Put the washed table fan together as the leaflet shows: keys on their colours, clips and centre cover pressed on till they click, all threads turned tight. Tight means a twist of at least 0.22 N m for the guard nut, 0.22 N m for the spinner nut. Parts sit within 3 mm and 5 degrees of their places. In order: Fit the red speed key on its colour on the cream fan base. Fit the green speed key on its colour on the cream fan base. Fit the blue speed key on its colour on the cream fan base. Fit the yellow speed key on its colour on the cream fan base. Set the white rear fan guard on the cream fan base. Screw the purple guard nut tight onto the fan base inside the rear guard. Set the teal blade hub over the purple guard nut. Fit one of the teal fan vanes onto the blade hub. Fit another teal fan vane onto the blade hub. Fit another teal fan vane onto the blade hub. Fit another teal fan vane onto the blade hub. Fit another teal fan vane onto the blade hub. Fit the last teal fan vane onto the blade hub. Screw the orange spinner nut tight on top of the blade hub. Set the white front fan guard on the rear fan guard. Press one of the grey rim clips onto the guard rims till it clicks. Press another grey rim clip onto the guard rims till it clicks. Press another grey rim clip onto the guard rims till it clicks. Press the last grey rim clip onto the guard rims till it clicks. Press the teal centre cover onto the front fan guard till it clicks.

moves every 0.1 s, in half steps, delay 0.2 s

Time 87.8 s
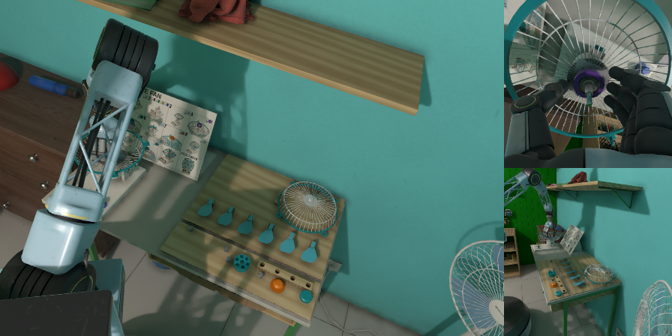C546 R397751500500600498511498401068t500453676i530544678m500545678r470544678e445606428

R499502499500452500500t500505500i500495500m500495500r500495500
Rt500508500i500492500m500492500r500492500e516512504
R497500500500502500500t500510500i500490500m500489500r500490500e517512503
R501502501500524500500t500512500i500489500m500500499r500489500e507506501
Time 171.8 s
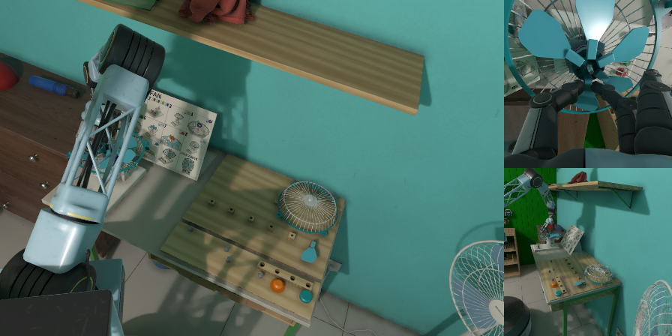C546 R389742503491599488467486407008t500483676i530603673m500514678r470595676e446609430

Ri500499501
Rt500499500i500496502
Rt500499500m500500499
Rt500497499i500501500m500503499r500504498
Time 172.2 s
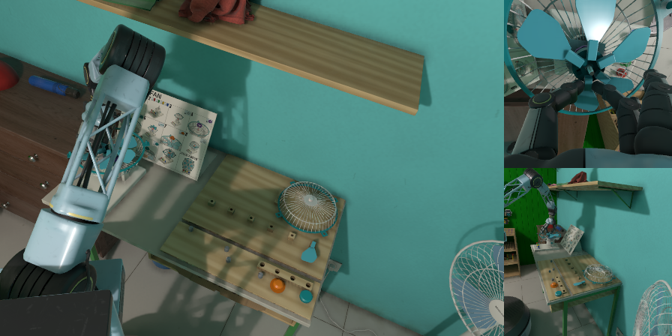C546 R390743503491599488467486407012t500481676i530601674m500516679r470595676e446609430

Rt500495499i500502499m500505499
Rm500504500
Rt500498500i500512492r500513493
R500496500t500498500i500514490m500503500r500516490
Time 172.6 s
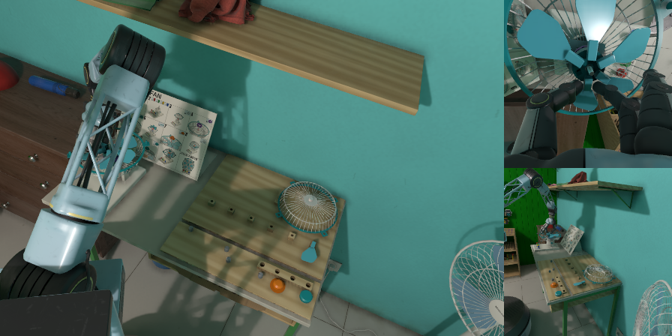C546 R390743503491599488467486407020t500477675i530602674m500520678r470599675e446609430

R500474500t500498501i500513491m500503500r500516490
R506452497i500511491m500503500r500514489
R531446488500512500500i500509492r500511491
R561456478500526500500t500499500i500507494r500508494
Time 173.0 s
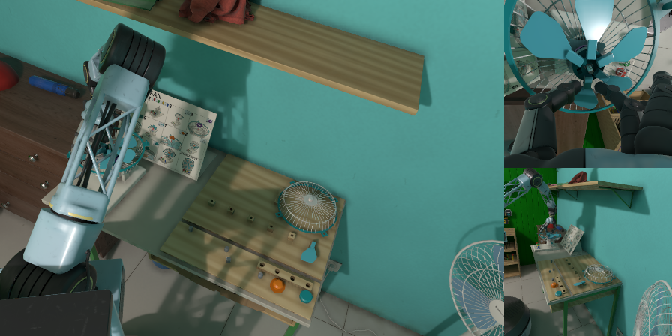C546 R390738503491599488467486407024t500475676i530617663m500523678r470616664e446606428

R591472466500540500500
R607480459500546500500
R617490455499552499500
R621494456499556499500
